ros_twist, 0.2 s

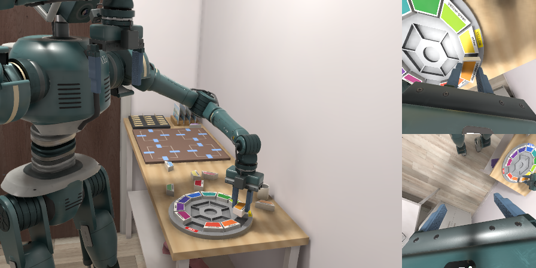R 337 -105 503, 0 0 -100, 0 100 0, 110. L 458 325 71, 0 -1 -100, 100 8 0, 33. Base. Camera 940 -722 683, -50 81 -32, 83 55 7

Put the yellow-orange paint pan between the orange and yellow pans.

right_twist: {linear: {x: 0.000, y: 0.000, z: 0.000}, angular: {x: 0.00, y: 0.00, z: 0.00}}
right_gripper: {position: 0.110}
left_twist: {linear: {x: 0.006, y: -0.006, z: -0.028}, angular: {x: 0.00, y: 0.01, z: 0.05}}
left_gripper: {position: 0.028}
cmd_vel: {linear: {x: 0.000, y: 0.000}, angular: {z: 0.00}}
